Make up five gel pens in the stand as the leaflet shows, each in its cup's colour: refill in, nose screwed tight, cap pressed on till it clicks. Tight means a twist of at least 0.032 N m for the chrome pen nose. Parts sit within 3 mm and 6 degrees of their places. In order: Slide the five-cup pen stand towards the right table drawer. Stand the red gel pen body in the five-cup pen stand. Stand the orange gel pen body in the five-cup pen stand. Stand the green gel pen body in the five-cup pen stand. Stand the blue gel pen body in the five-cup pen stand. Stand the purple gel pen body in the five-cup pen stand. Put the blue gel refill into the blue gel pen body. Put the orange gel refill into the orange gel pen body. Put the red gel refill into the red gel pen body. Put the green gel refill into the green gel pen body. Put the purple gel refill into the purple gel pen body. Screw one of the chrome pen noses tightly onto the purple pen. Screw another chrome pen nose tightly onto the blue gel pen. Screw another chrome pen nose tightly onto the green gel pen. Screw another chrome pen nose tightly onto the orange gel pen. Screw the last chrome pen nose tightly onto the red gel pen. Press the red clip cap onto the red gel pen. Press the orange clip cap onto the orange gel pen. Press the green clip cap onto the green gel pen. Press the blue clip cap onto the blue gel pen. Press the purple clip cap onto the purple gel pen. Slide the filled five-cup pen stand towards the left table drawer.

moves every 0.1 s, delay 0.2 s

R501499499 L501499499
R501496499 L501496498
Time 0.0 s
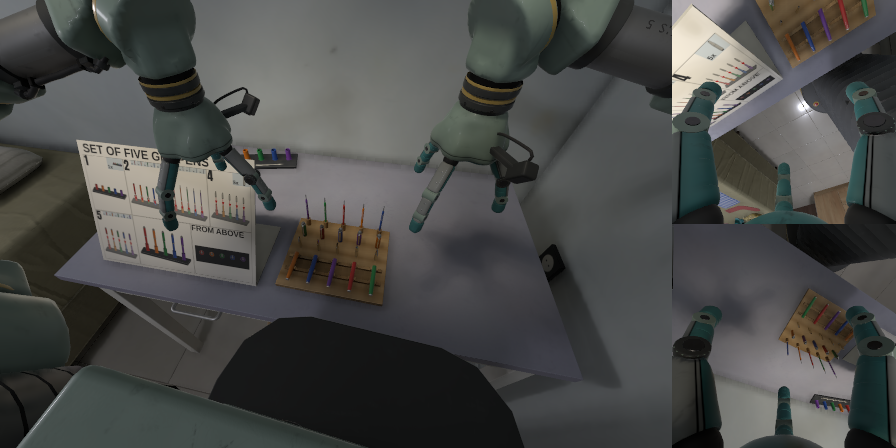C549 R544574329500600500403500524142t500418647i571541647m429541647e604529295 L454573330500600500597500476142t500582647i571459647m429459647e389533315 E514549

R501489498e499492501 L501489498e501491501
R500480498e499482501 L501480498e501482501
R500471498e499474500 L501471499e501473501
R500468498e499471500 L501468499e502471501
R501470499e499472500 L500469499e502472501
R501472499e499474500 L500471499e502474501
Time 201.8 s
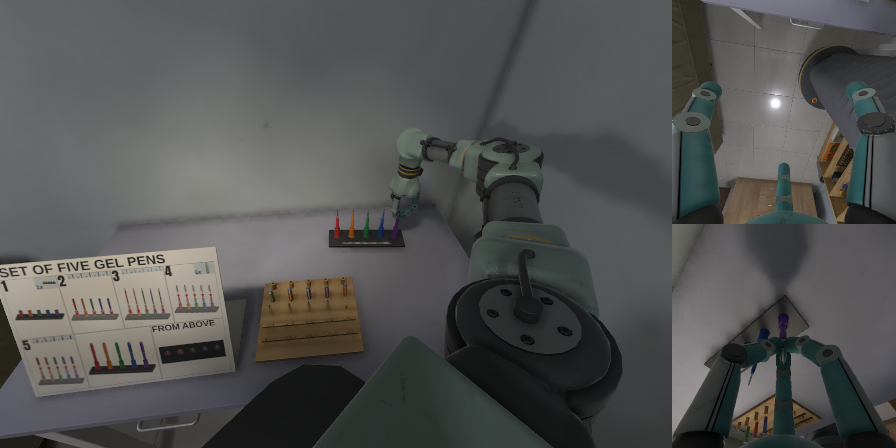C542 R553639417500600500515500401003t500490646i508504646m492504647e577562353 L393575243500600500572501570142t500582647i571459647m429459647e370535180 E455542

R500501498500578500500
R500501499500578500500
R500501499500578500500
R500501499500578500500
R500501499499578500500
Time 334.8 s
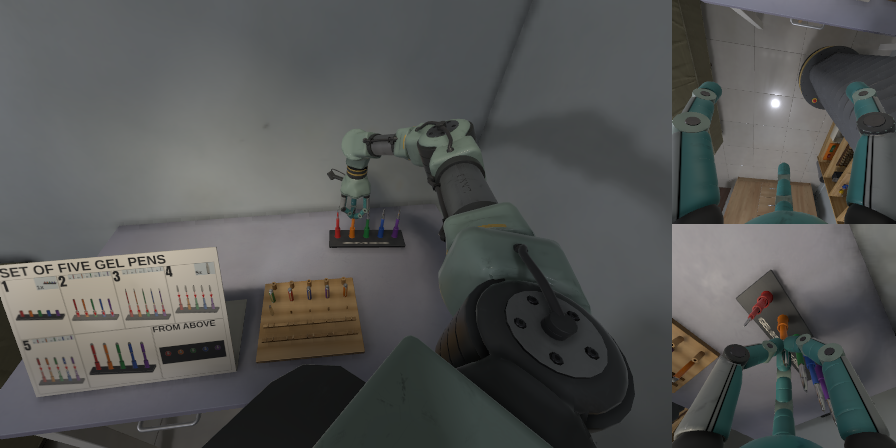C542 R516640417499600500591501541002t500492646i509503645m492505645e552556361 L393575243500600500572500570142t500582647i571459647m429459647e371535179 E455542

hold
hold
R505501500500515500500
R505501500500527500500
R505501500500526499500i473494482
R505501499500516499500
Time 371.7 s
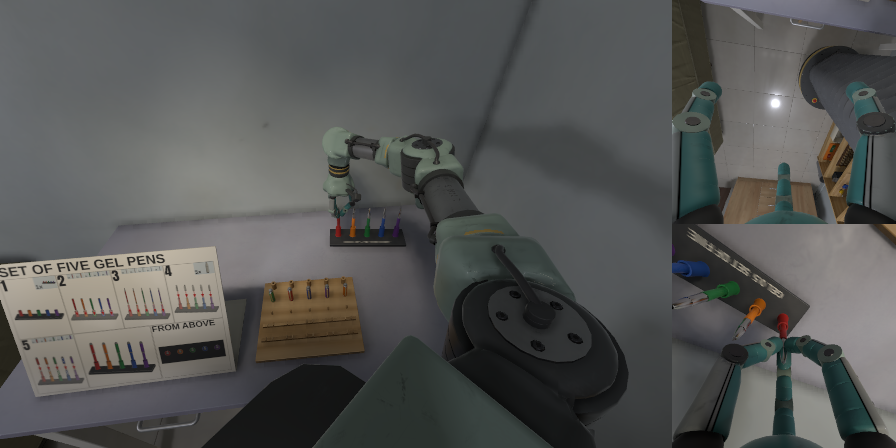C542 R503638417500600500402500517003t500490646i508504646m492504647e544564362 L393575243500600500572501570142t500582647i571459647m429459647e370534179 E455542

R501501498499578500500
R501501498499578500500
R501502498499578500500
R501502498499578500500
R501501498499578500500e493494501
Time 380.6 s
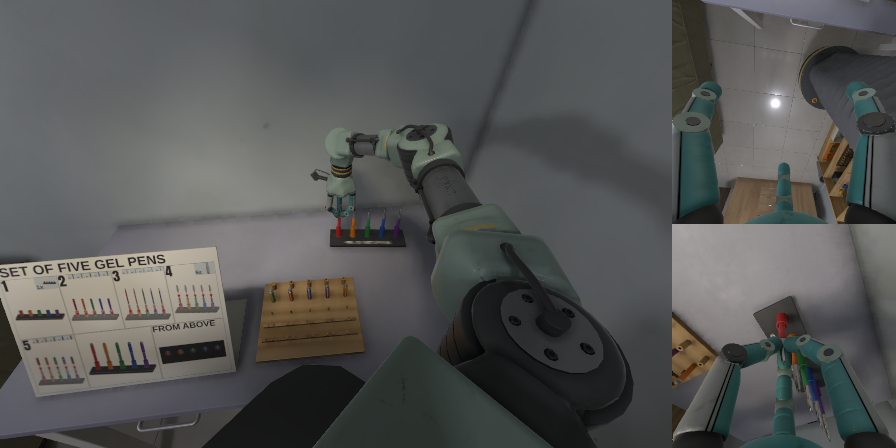C542 R505639418499600500588501547002t500489646i508503646m494504646e543558362 L393575243500600500572500570142t500582647i571459647m429459647e371535179 E455542

hold
hold
hold
R504501498500515499500
R504501498499527499500
R504501498499526499500
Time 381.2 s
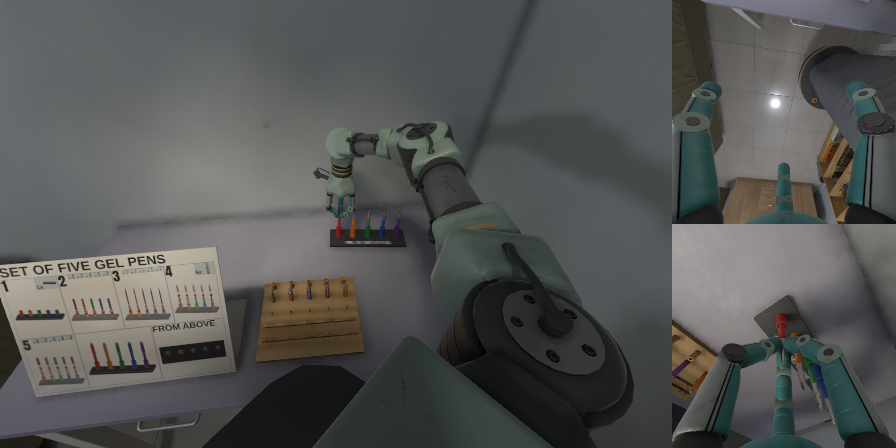C542 R505639418499600500590501544002t500489646i508503646m494504646e544557362 L393575243500600500572500570142t500582647i571459647m429459647e371535179 E455542

R504501498500516499500
hold
hold
hold
hold
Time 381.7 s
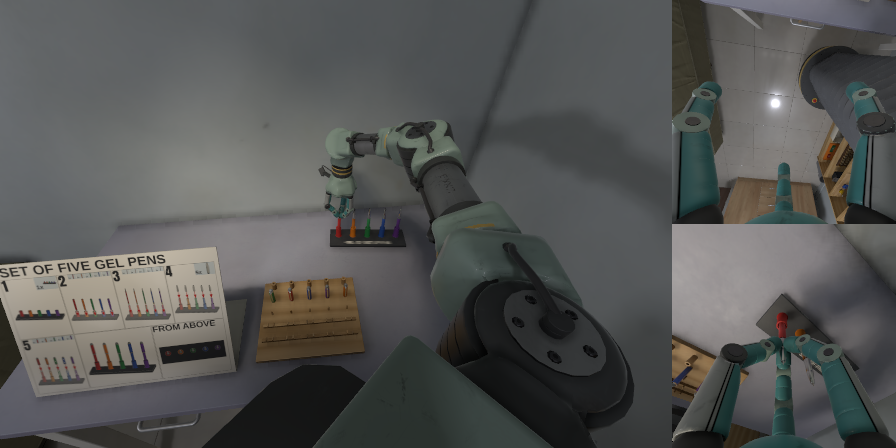C542 R505639418499600500598501520002t500489646i508503646m493503646e544557362 L393575243500600500572500570142t500582647i571459647m429459647e371535179 E455542

R504500499500515499500
R504500498500527499500
R504500498500526500500
R504501498500516500500
Rt500523486i475489482m520482482
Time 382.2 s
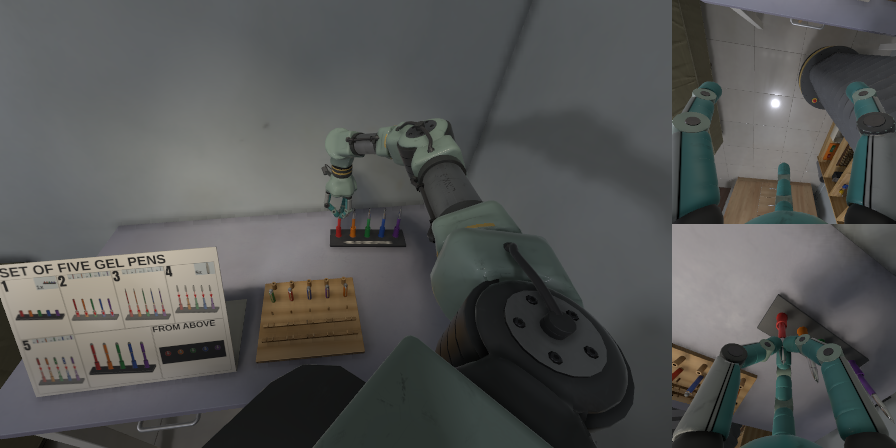C542 R505639417499600500600501499002t500489646i509503646m494504646e544556362 L393575243500600500572500570142t500582647i571459647m429459647e371535179 E455542

hold
hold
R503500499500493499500t500520488i478491485m518486485
R502500500500485499500t500509496i490496495m508493495
R500500500500481499500t500499500i501500500m499500500
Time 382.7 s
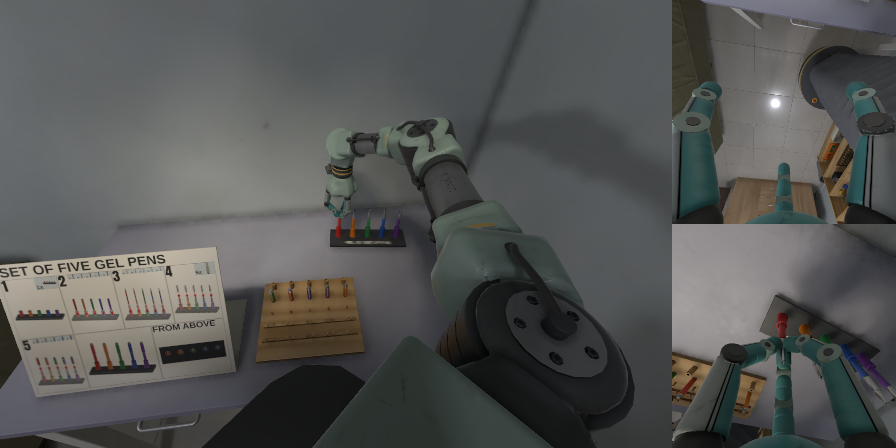C542 R505639417499600500600501495002t500489646i509503646m493504646e544556362 L393575243500600500572500570142t500582647i571459647m429459647e371535179 E455542

R499499499500481499500t500498500i502500500m499501500
R497499498500487500500t500497500i503501500m498501500
R496497497500493500500t500497500i503502500m497502500
R497488497t500493500i506504500m491505500
R498476497500498500500t500495500i505504501m493504500
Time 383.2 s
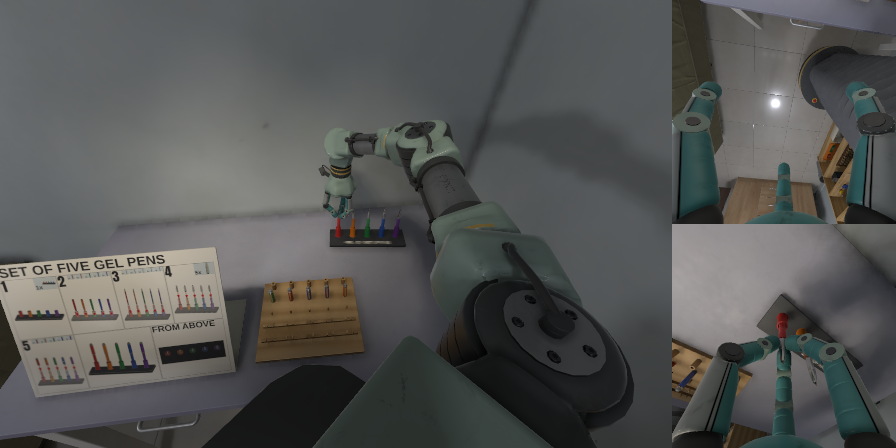C542 R504639417499600500599501517009t500485647i511504646m491505647e543557362 L393575243499600500572501570142t500582647i571459647m429459647e370535179 E455542

R499465496500495500500t500498500i504504501e502480499
R497461492500488500500
R493470485500471500500
R489484478500455500500i500501500
R487496472500443500500
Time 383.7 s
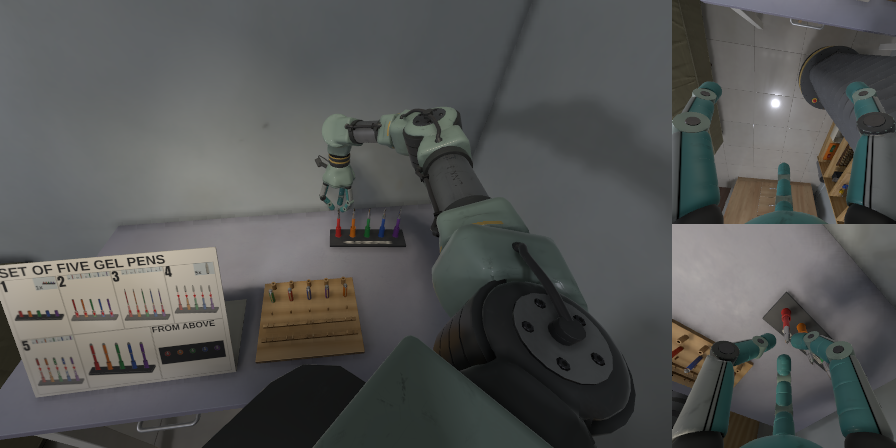C542 R502627415499600500595501531021t500481647i516509647m484509647e546550362 L393575243499600500572501570142t500582647i571459647m429459647e370535179 E455542

R485501470501438500500
R485504469501436500500
R485504469500435500500
R485505468500435500500
R484504468500435500500e500506500
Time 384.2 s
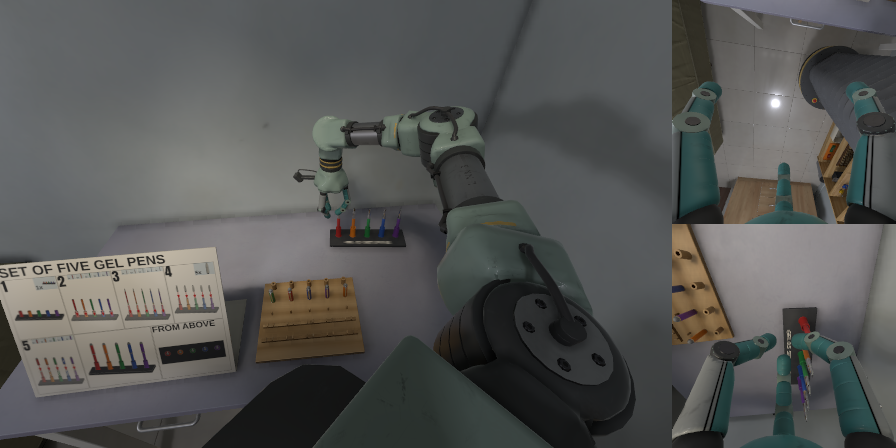C542 R496628404500600500537500593022t500481647i516510647m484509647e551551361 L393575243500600500572501570142t500582647i571459647m429459647e370535179 E455542

R484505468500435500500e500507500
R484505468500435501500e497506501
R484505467500435500500
R484505467500435500500
R484505467500434500500
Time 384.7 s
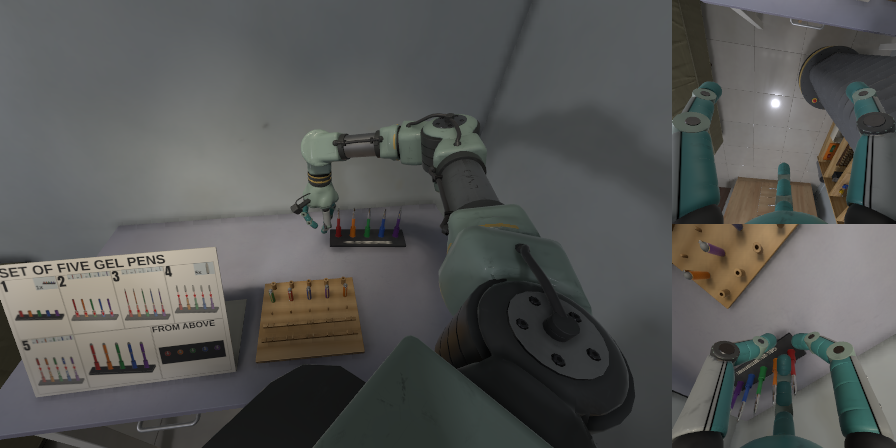C542 R489631389500600500439500579022t500481647i516510647m484509647e552554361 L393575243500600500572501570142t500582647i571459647m429459647e370535179 E455542

R484505467500434500500
R484505467500435500500
R484505467500435500500
R484505467500435500500
R484505467500435501500
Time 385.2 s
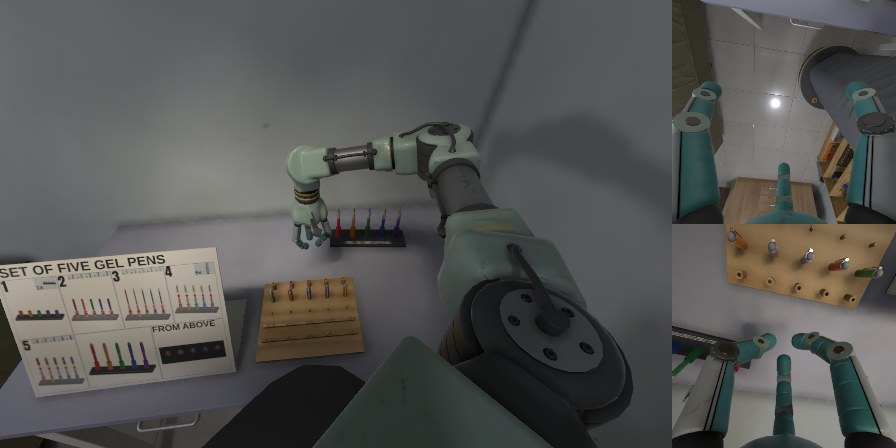C542 R482633377500600500400500505022t500481647i516510647m484509647e550558361 L393575243500600500572501570142t500582647i571459647m429459647e370535179 E455542

R484505467500435501500
R484505467500435500500
R484505467500435500500
R484505467500435500500e481509501
R485505469500438500500
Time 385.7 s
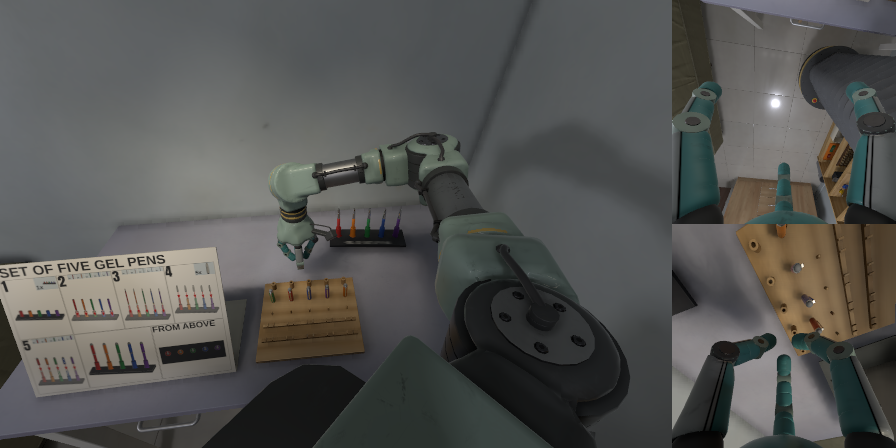C542 R475636364500600500438500422022t500481647i516510647m484509647e545563362 L393575243500600500572501570142t500582647i571459647m429459647e370535179 E455542

R486506472500444501500
R491511480500459501500
R495515488500476501500
R499513494500489500500
hold
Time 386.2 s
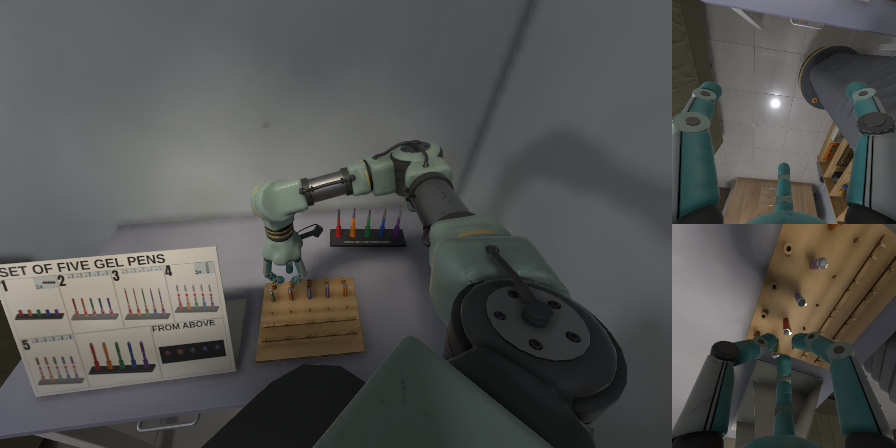C542 R470640354499600499504499400022t500481647i516510647m484509647e539567362 L393575243500600500572500570142t500582647i571459647m429459647e371534179 E455542

hold
hold
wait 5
R501499501
hold
hold
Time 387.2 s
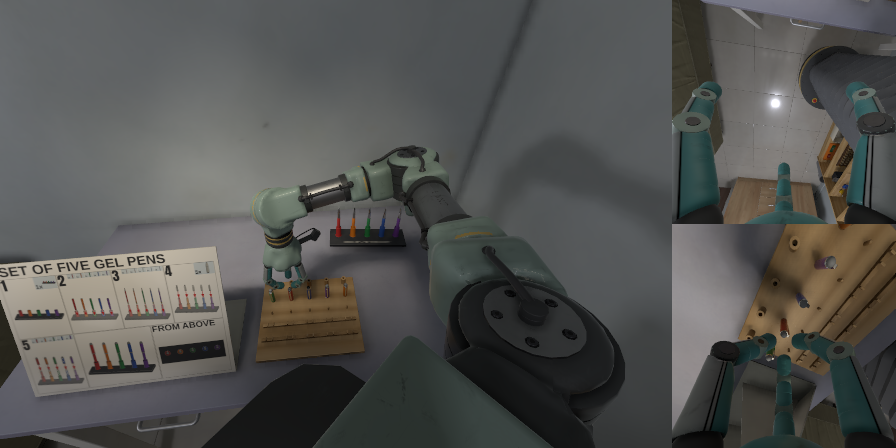C542 R470642353500600499508499400022t500481647i516510647m484509647e539568361 L393575243500600500572500570142t500582647i571459647m429459647e371534179 E455542

hold
R501505499501500500500
R502511498
R502519498501499500500
R501522499
R500521499
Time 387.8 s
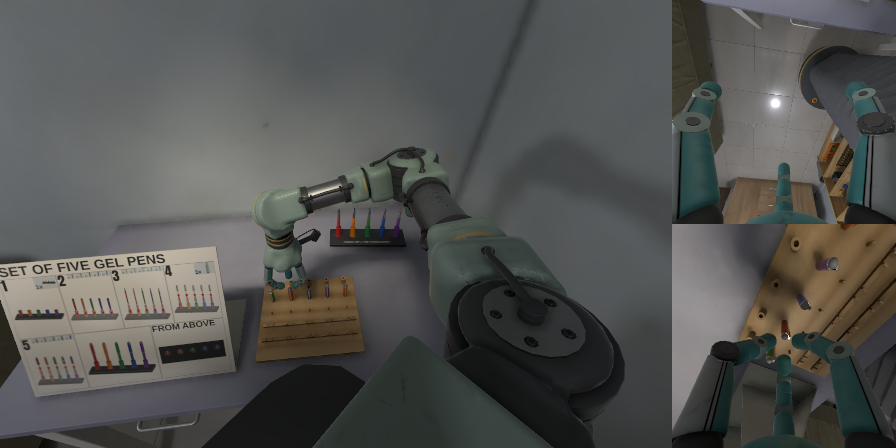C542 R470644354500600500508500400022t500481647i516510647m484509647e539570361 L393575243500600500572500570142t500582647i571459647m429459647e371534179 E455542

R501517499
R501510499
hold
hold
hold
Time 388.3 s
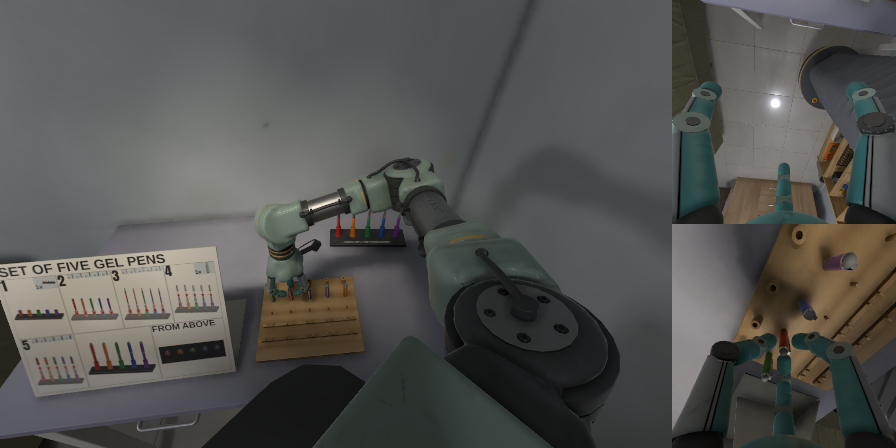C542 R470652353500600500509500400022t500481647i516510647m484509647e538574360 L393575243500600500572500570142t500582647i571459647m429459647e371534179 E455542

Rt500505500i496498500m504498500
Rt500506500i495497500m505497500
Rt500506500
Rt500506500i495497500m505497500
Rt500506500i495497500m505497500
Rt500502499i498499499m502499499
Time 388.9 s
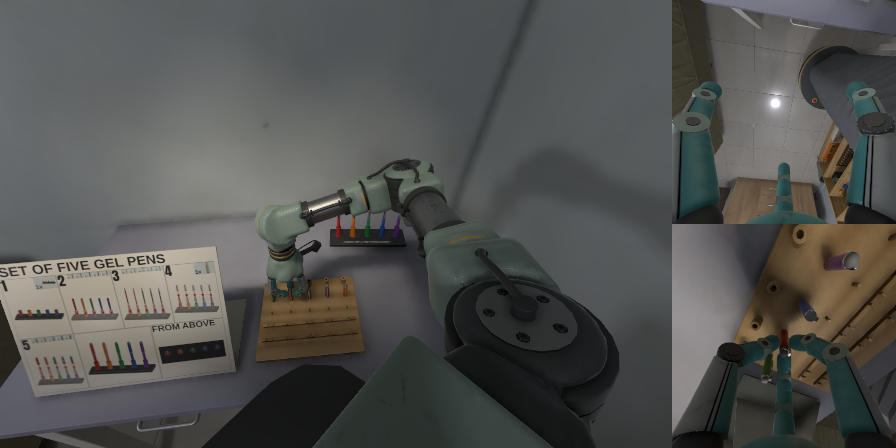C542 R470652354500600500509500400011t500487647i512507647m488507647e538574360 L393575243500600500572500570142t500582647i571459647m429459647e371534179 E455542

Rt500506496i491495494m509495494
Rt500512492i485491489m516491489
Rt500515491i481489487m519489487
hold
hold
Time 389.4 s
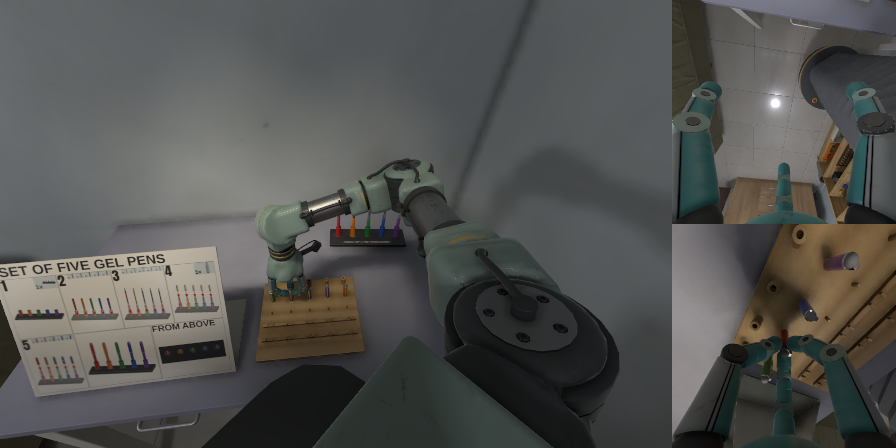C542 R470652354500600500509500400007t500490646i510506646m490506646e538574360 L393575243500600500572500570142t500582647i571459647m429459647e371534179 E455542

hold
R501497499
R501489499
R501480500500502500500
R503470505500508500500
R507466511500517500500
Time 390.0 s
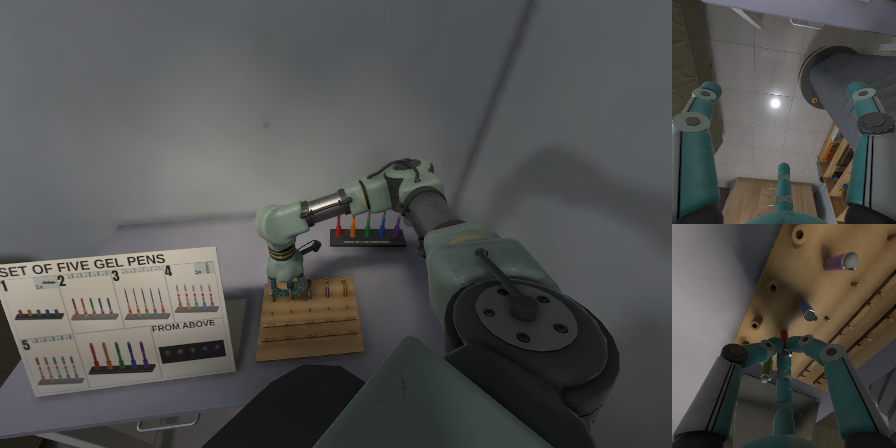C542 R470651353500600500509500400006t500490646i510506646m490506646e539573361 L393575243500600500572500570142t500582647i571459647m429459647e371534179 E455542

R512468521500532500500
R517474530500546500500
R520478537500556500500
R522479540500560500500
R522479540500561500500
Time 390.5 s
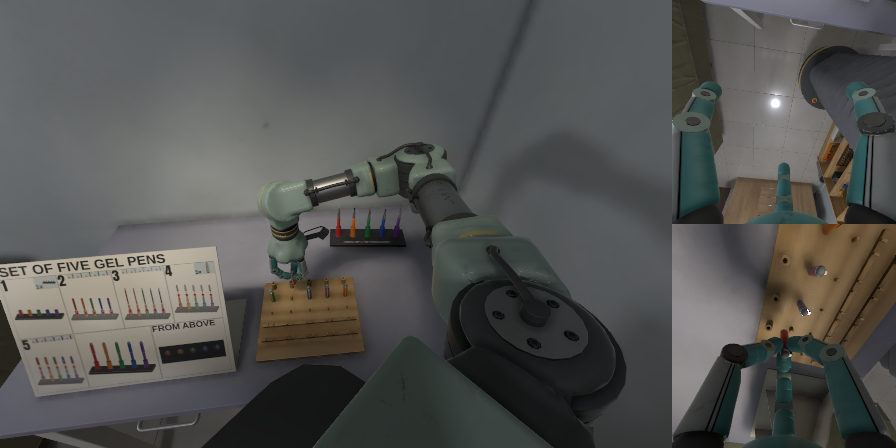C542 R474639361500600500469500405006t500490646i510506646m490506646e545565362 L393575243500600500572500570142t500582647i571459647m429459647e371534179 E455542

R522480540500561500500
R522480540500561500500
R521479540500561501500
R522479540500560501500
R522479541500560500500
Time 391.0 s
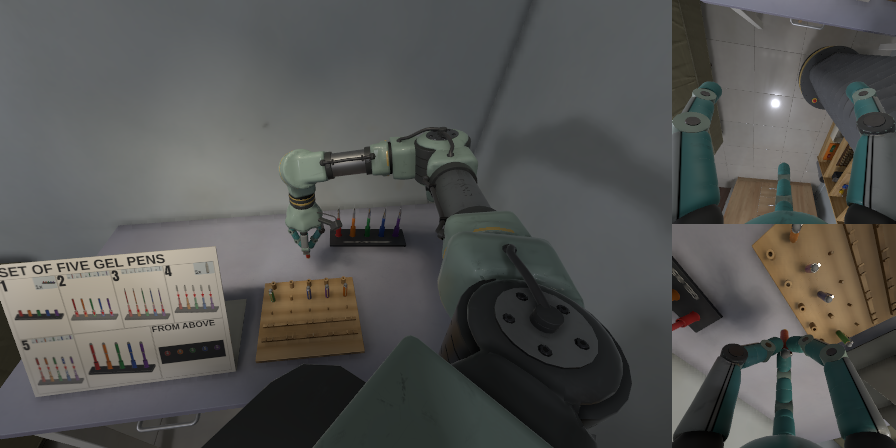C542 R483631378500600500407500463006t500490646i510506646m490506646e551558361 L393575243500600500572501570142t500582647i571459647m429459647e370534179 E455542

R522479541500561500500
R522479542500561500500e498485500
R523479541500561500500e497486500
R523478541501561500500e493485501
R523479541501561500500
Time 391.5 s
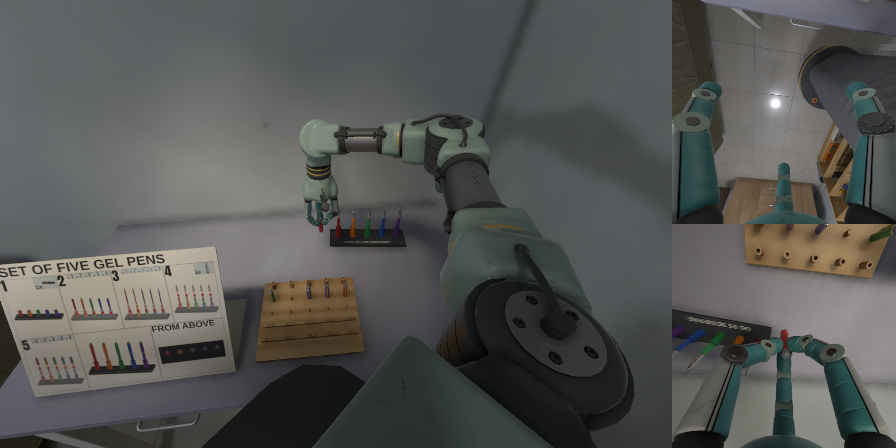C542 R492623396500600500413500549006t500490646i510506646m490506646e553552361 L393575243500600500572501570142t500582647i571459647m429459647e370534179 E455542

R522479541501559500500
R520483537500554500500
R517489531500546500500
R512502520500531500500
R506512510501517500500t500513493i481490488m519490487
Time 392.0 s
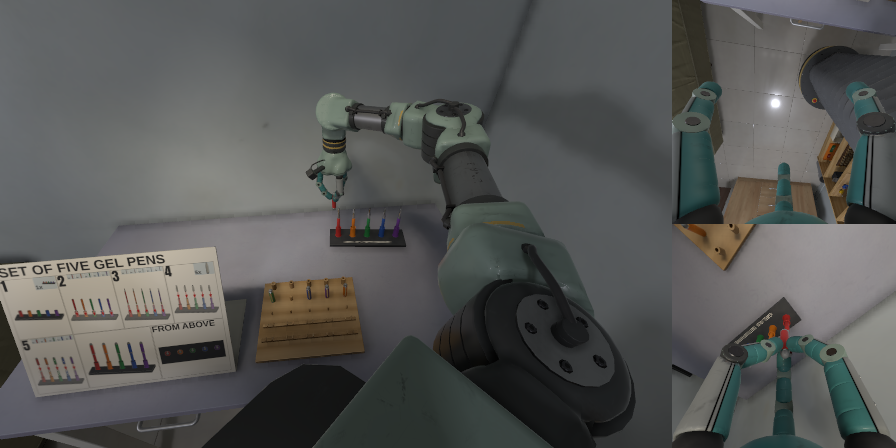C542 R501615413500600500479500598006t500490646i510506646m490506646e549548361 L393575243499600500572501570142t500582647i571459647m429459647e370535179 E455542

R503513503
hold
hold
hold
hold
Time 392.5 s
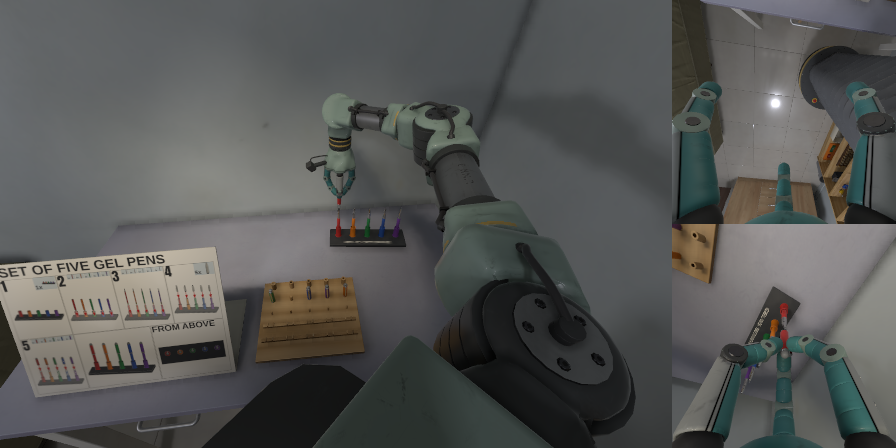C542 R504619417500600500500500600006t500490646i510506646m490506646e547550361 L393575243499600500572501570142t500582647i571459647m429459647e370535179 E455542

hold
hold
hold
hold
R500498497
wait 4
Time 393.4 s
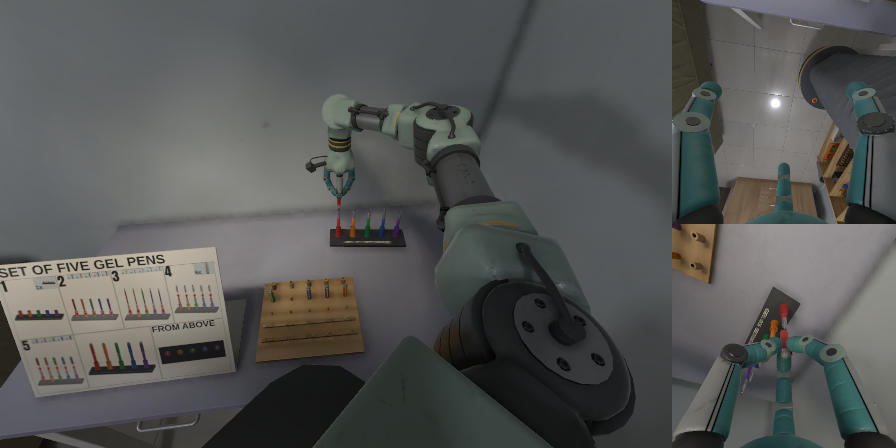C542 R503619417500600501500499600006t500490646i510506646m490506646e548550361 L393575243500600500572501570142t500582647i571459647m429459647e370535179 E455542

R500504498
R500511498499501501500
R500517498
R500519499
R500519499500500500500
R500518499
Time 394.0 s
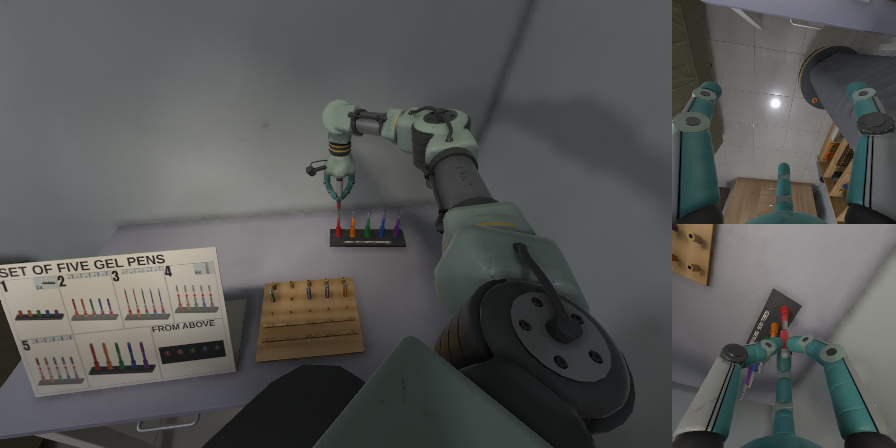C542 R503624417499600500501500600006t500490646i510506646m490506646e547553362 L393575243499600500572501570142t500582647i571459647m429459647e370535179 E455542

R500517498
R500516498
R500512498
R500508498
R501504498
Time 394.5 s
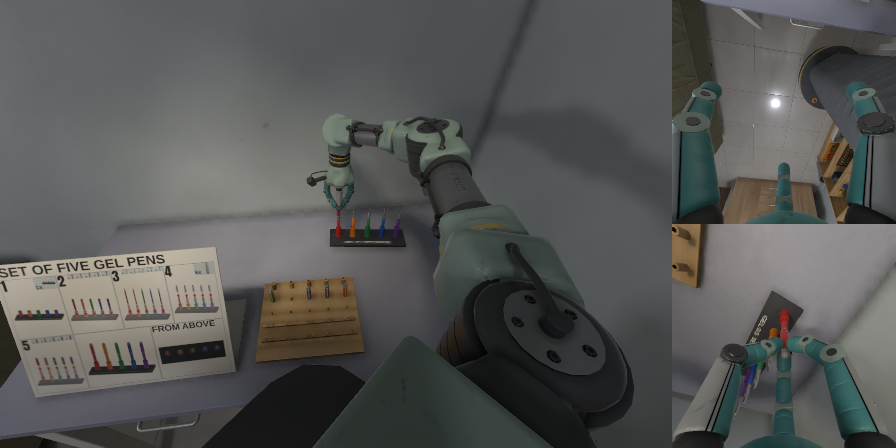C542 R503631417499600500501500600006t500490646i510506646m490506646e546557362 L393575243499600500572501570142t500582647i571459647m429459647e370535179 E455542

R501503498
R501503499
R501503499m519491488
R501503499
hold
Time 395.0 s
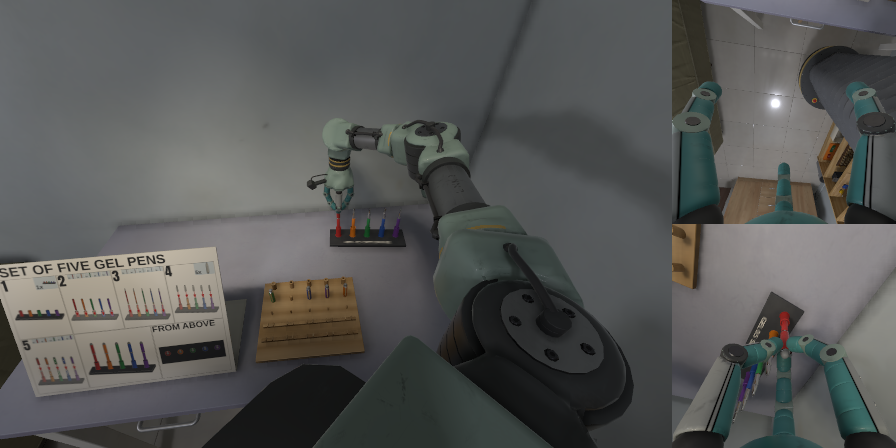C542 R503633417499600500501500600006t500490646i510506646m490506646e545557362 L393575243499600500572500570142t500582647i571459647m429459647e370535180 E455542

hold
R501504499
hold
hold
R502504498
hold
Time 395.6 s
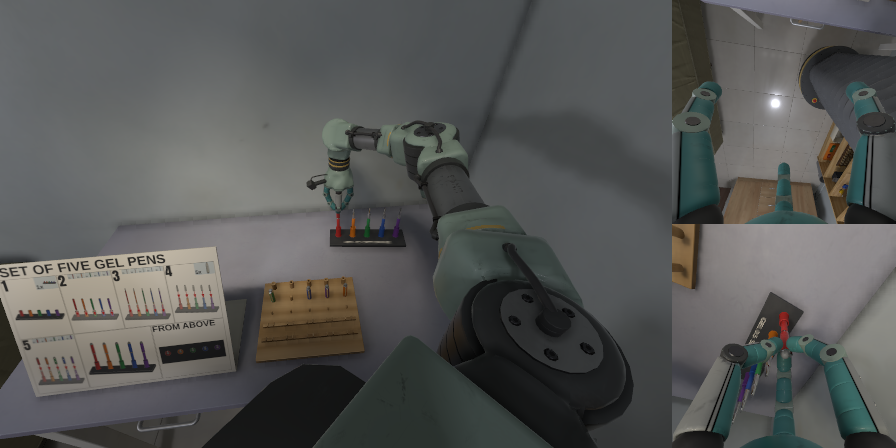C542 R503633417499600500501500600006t500490646i510506646m490506646e545558362 L393575243500600500572500570142t500582647i571459647m429459647e370535180 E455542

hold
hold
R501499500500500500500
hold
hold
hold
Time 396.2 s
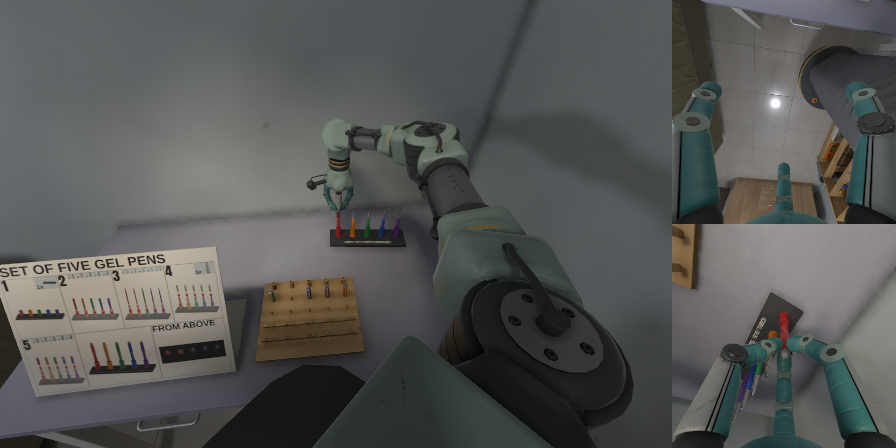C542 R503633417499600500501500600006t500490646i510506646m490506646e545558362 L393575243500600500572500570142t500582647i571459647m429459647e370535180 E455542

R501500498
hold
R501498499
hold
hold
R500499499
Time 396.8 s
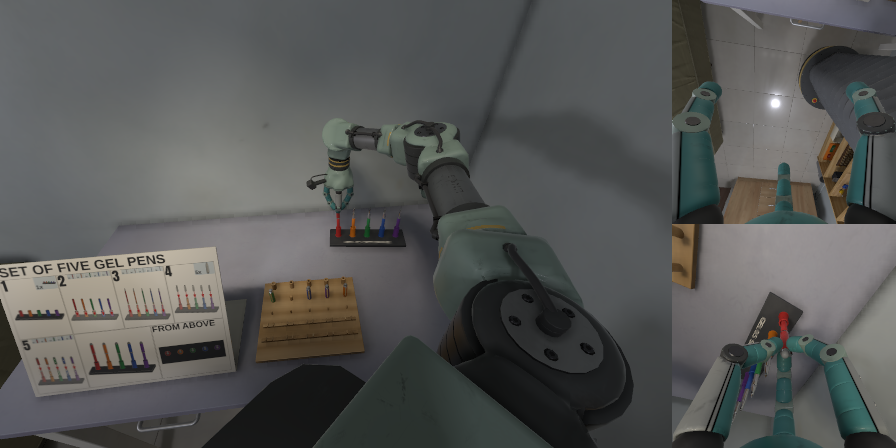C542 R503633417499600500501500600006t500490646i510506646m490506646e545557362 L393575243500600500572501570142t500582647i571459647m429459647e370535179 E455542

Rt500512494i482491489m517492490
Rt500505498i492496496m508496496
Rt500499500i501500500m499500500
Rt500498500i501501500m499501500
Rt500497500i502501500m498501500
Rt500497500i503502500m497502500
Rt500494500i505503500m495503500
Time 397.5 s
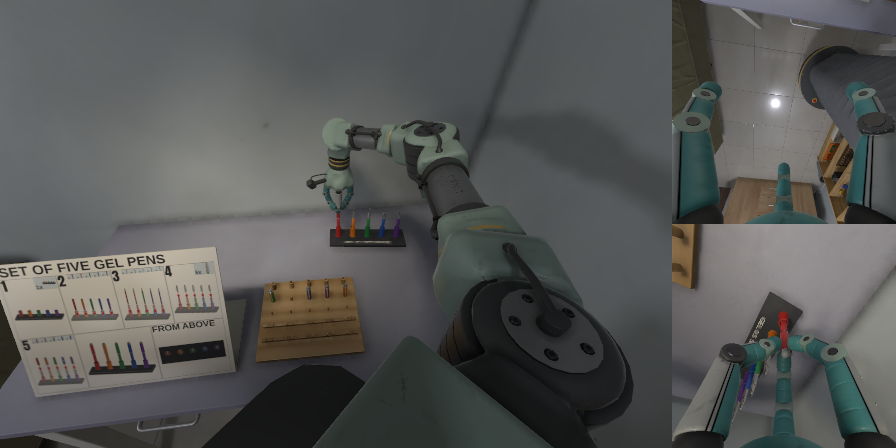C542 R503633417499600500501500600010t500488646i512507647m489507646e545557362 L393575243500600500572501570142t500582647i571459647m429459647e370535179 E455542

Ri504502500m496502500
hold
hold
hold
hold
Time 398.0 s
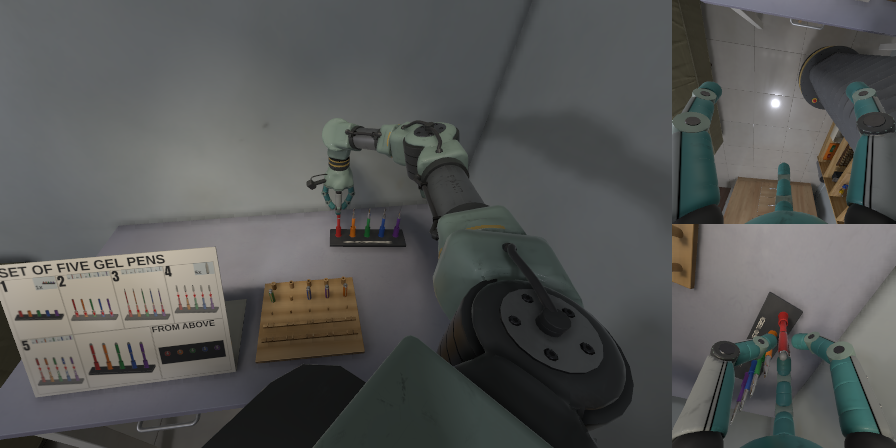C542 R503633417499600500501500600022t500481646i517510647m484509646e545557362 L393575243499600500572501570142t500582647i571459647m429459647e370535179 E455542

hold
R501493498
R502486497
R502475495500498500500
R501465493500494500500
R501469485500480499500
R502481476500464499500
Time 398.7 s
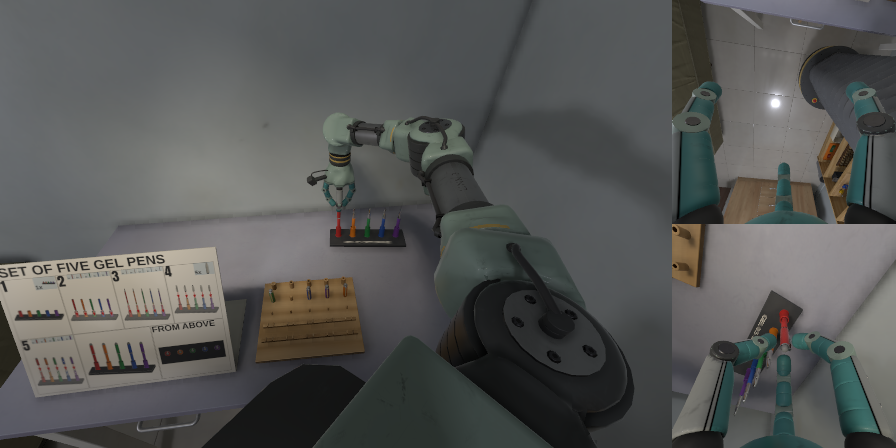C542 R503627416499600500498500600022t500481646i517510647m484509646e548554362 L393575243500600500572501570142t500582647i571459647m429459647e370535179 E455542

R503496467500450499500
R504505463500443500500
R504509461500440500500
R503509460500439500500
R503510460500438500500e521506494
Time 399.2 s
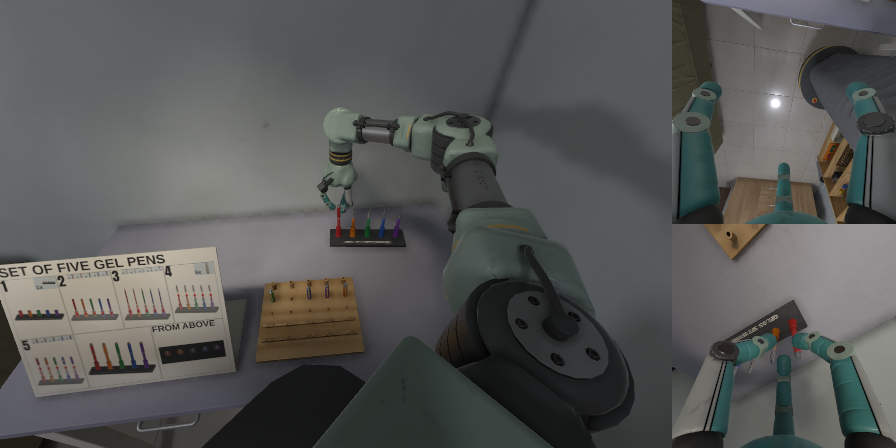C542 R504624404500600500437500577022t500481646i517509647m484509646e559554359 L393575243500600500572501570142t500582647i571459647m429459647e370535179 E455542

R503509460500438500500e519504494
R504510459499438500500
R503510459499439500500
R503510459500439500500
R503511459500438500500
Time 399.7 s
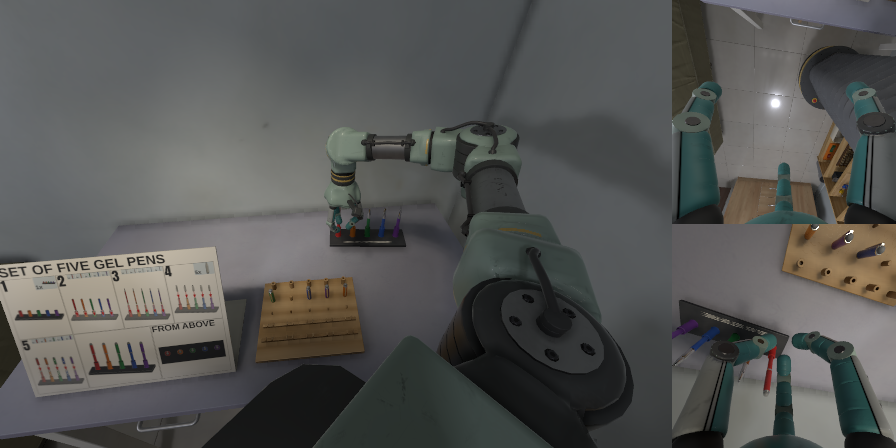C542 R505629388500600500400500499022t500481646i517509647m484509646e568557357 L393575243500600500572501570142t500582647i571459647m429459647e370535179 E455542

R504511458500438500500
R504511458500438500500
R504510457500438500500
R504510458500438500500
R503510460500441500500
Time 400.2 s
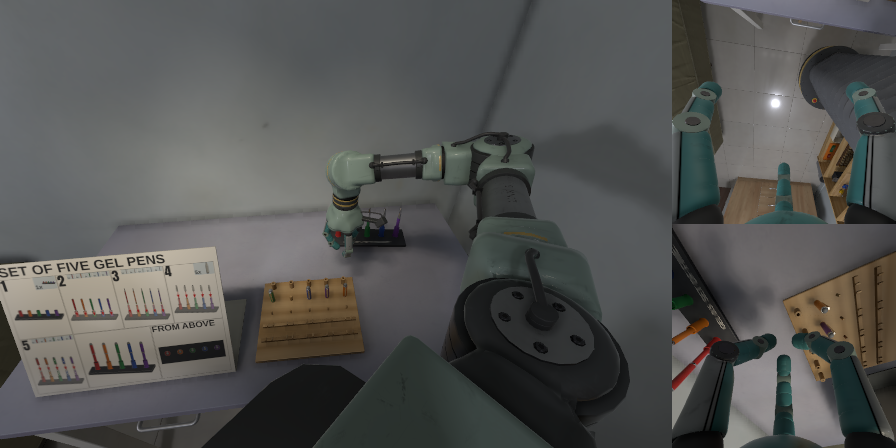C542 R507634371500600500439500421022t500481646i517509647m484509646e574560354 L393575243500600500572501570142t500582647i571459647m429459647e370535179 E455542

R503510463500446500500
R502513471500459500500
R502516482500474500500
R501515491
R500509496499495500500
